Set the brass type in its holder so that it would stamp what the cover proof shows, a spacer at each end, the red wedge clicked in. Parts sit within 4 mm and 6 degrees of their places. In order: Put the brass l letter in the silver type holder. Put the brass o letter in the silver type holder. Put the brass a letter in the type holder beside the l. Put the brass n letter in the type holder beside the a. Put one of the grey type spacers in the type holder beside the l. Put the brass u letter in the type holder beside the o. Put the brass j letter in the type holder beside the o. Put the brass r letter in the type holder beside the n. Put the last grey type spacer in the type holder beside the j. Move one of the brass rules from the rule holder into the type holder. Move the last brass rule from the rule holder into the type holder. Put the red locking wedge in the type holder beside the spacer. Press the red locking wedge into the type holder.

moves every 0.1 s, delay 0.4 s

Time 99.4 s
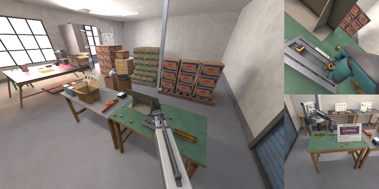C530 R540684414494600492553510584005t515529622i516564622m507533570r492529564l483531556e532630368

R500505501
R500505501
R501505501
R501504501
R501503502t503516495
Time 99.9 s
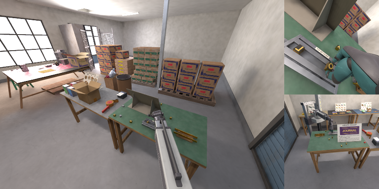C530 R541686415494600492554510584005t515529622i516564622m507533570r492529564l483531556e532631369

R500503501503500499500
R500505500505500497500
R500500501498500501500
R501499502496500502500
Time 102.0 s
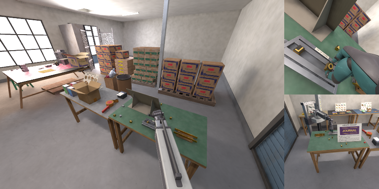C530 R541684415494599492554510584005t516528622i516563622m507533570r492529564l483531556e532630369

R500505501
R500505501
R500505502
R500504503
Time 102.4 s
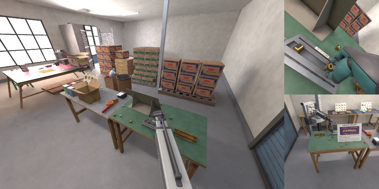C530 R542686415494600492552510585005t516528622i516563622m507533570r492529564l483531556e533631368

R500500501
R500500502
hold
hold
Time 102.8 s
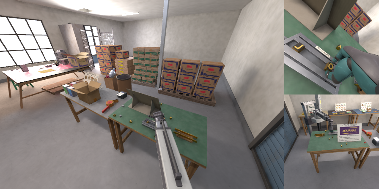C530 R542688415494600492552510585005t516528622i516563622m507533570r492529564l483531556e533633369

R501501501
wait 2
R501497501
R501490500500500499500t501516495i502487497
R500490499
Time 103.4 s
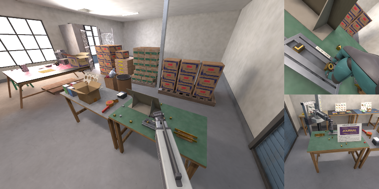C530 R542687415494600492552510585005t516528622i516563622m507533570r492529564l483531556e533633369

R500495499
hold
hold
hold
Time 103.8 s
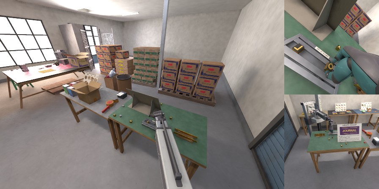C530 R542686415495600492552510585005t516528622i516563622m507533570r492529564l483531556e533631369

R499500501
R497500502
R497501502
R498503501
R500504501
R500505501
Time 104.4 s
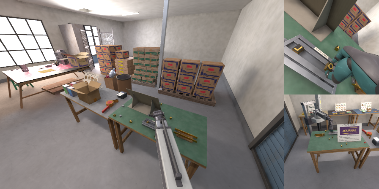C530 R542684415495600492552509585005t516528622i516563622m507533570r492529564l483531556e533630368

R501505500
R501505500
R501505501
R502504502
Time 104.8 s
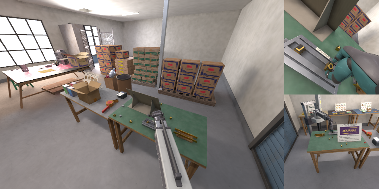C530 R541685415495600492552509585005t516528622i516563622m507533570r492529564l483531556e532631369

R501503501501500499500
R500500501500500500500
R501500501
hold
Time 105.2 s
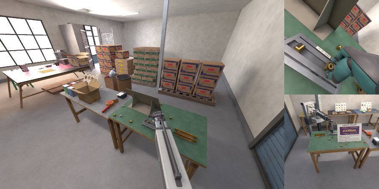C530 R541688415495600492552509585005t515528622i516563622m507533570r492529564l483531556e532633369

hold
hold
hold
R499494501
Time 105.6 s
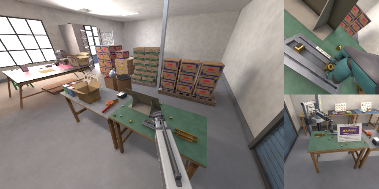C530 R541688415495600492552509585005t515527622i516562622m507533570r492529564l483531556e532633369

R498488500
R498490499499500500500
hold
hold
hold
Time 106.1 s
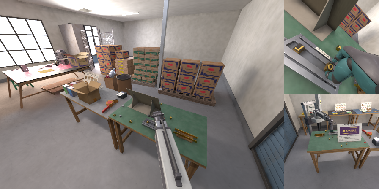C530 R541686415495600492552509585005t515527622i516562622m507533570r492529564l483531556e532632369

R495501497502500499500
R488502492504500498500
R485502488505500497500
R484503488505500497500
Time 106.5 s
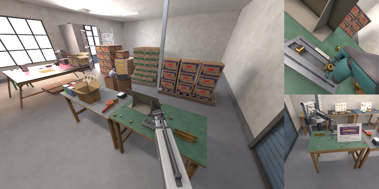C530 R541684415495600491552510585005t515527622i516562622m507533570r492529564l483531556e532630369

R488507492504500498500
R493510496
R498507498
R500502500
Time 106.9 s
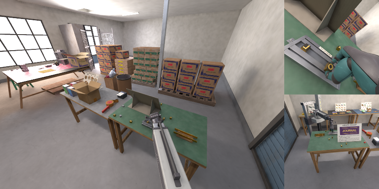C530 R536685411499600498553503585005t515527622i516562622m507533570r492529564l483531556e527632363

hold
hold
Rt501509498i501494499r500500499
Rt501500500i500501500r500500499l500500499
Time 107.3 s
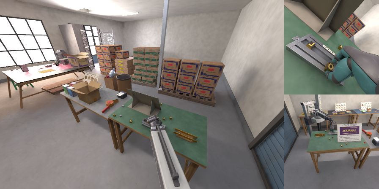C530 R533687410500600500553500585005t515527622i516562622m507533570r492529564l483531556e524635359

Rt500499500r499500500l499500500
Rr499500500l500500501
Rt500499500i500501500r500500501l500500501
Rt500499500r501500500l501500500
Rt500496500i499504501
hold
Rt500498500i499504501m500500503r500500502l500500502
Rt500501500i500504500m500500506r499501507l499501505
R498498501t500501500i500504500m500502511r499501505l500499508
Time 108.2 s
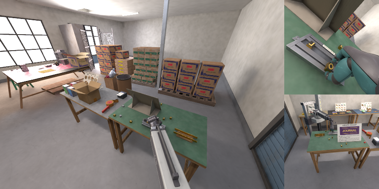C530 R533688410500600500553500585009t515525622i516565623m507533570r492529565l483531556e524635359

R495493500t500501500m500502507r499502509l500501510
R495493500t500501500m500501503l500501509
R498496501m500501503
R500499501r500500502
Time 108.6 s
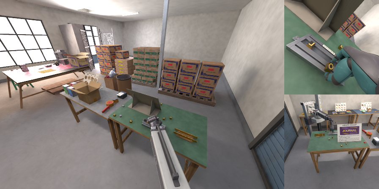C530 R533688410500600500553500585014t515522622i515569623m507533575r492529569l482531559e524635359

Rm500501503r500500501l500501502
Rm499501505
Rt500504500i501493499
Rt500506500i501491499
